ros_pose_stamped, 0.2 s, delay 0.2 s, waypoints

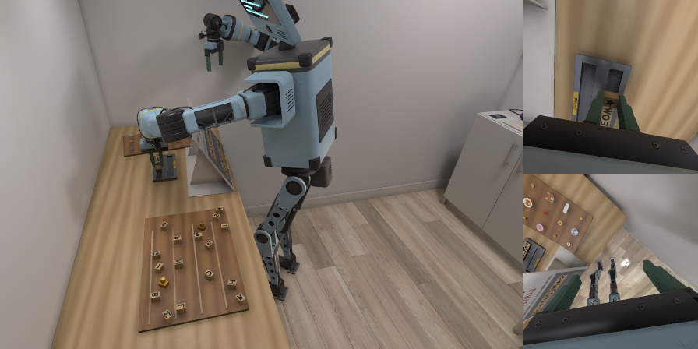R 480 -184 357, 0 0 -100, 0 -100 0, 110. L 483 342 58, 0 0 -100, 79 61 1, 24. Base. Camera -423 1307 849, 32 -77 -56, -92 -40 2
right_pose: {position: {x: 0.4801, y: -0.1844, z: 0.3570}, orientation: {x: -1.000, y: -0.001, z: -0.001, w: 0.001}}
right_gripper: {position: 0.1100}
left_pose: {position: {x: 0.4832, y: 0.3420, z: 0.0579}, orientation: {x: 0.442, y: 0.897, z: 0.002, w: 0.001}}
left_gripper: {position: 0.0241}
base: {forward: 0.0000, left: 0.0000, turn_left: 0.000}

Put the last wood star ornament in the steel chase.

right_pose: {position: {x: 0.4804, y: -0.1846, z: 0.3567}, orientation: {x: -1.000, y: 0.000, z: 0.000, w: 0.001}}
left_pose: {position: {x: 0.4847, y: 0.3436, z: 0.0522}, orientation: {x: 0.444, y: 0.896, z: 0.003, w: 0.001}}
left_gripper: {position: 0.0181}
base: {forward: -0.0003, left: 0.0003, turn_left: 0.000}
